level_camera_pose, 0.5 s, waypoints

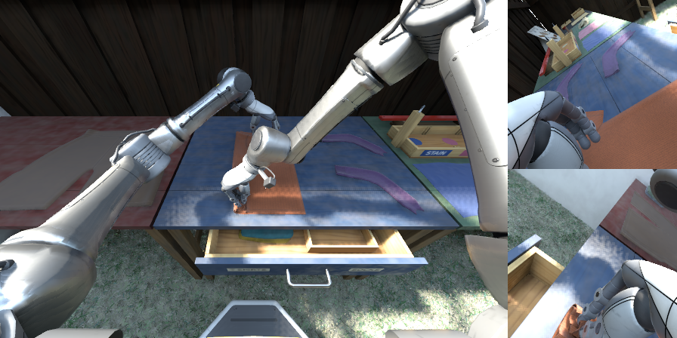R -44 469 317, 13 99 0, -99 13 1, 0, tips 17 43 135, 26 55 136, 3 54 135, -11 51 131. L 40 388 567, 1 100 0, -99 1 -10, 40, tips 14 -23 134, 25 -78 135, 7 -79 135, -11 -79 131. Base. Head 0 45. Camera 1302, 0 71 70, 100 0 0
R489617329513599500401513501000t500500500i500500500m500500500r500500500 L510597392501600500401501490040t500500500i500500500m500500500r500500500 B500500500 E500500

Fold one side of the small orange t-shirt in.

R487612329509600499400509501000t507544475i491474486m502487493r500501500 E499500
